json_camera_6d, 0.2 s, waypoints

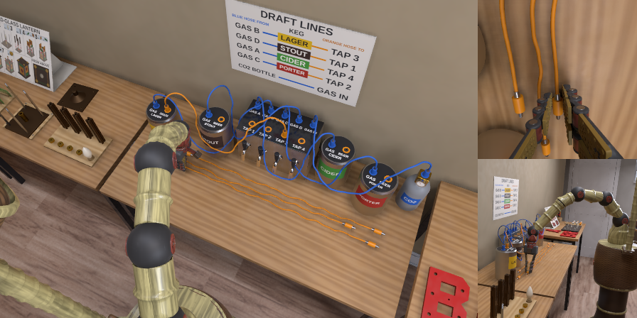R -245 23 1697, -8 46 88, -43 78 -45, 17. Base. Camera 2242, -6 -53 -85
{"arm": {"position": [-0.245, 0.023, 1.697], "rotation": [0.897, 0.421, -0.132, -0.434, 0.783, -0.447], "gripper": 0.017}, "base": [0.000, 0.000, 0.000]}

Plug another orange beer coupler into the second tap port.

{"arm": {"position": [-0.252, 0.018, 1.667], "rotation": [0.897, 0.421, -0.133, -0.434, 0.782, -0.447], "gripper": 0.000}, "base": [0.000, 0.000, 0.000]}
